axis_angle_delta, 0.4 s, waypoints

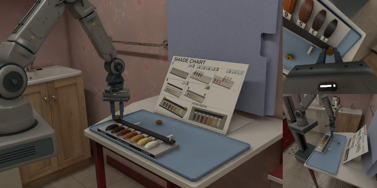R 498 103 57, -1 1 -100, -75 66 1, 25. Base. Camera -50 -1037 510, 49 83 -27, 85 -52 -5

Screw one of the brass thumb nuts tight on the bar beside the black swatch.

position: 0.1 0.1 -0.1; rotation: -0.02 0.01 -1.00 57.0; gripper: 1.5
base: 0.0 0.0 0.0
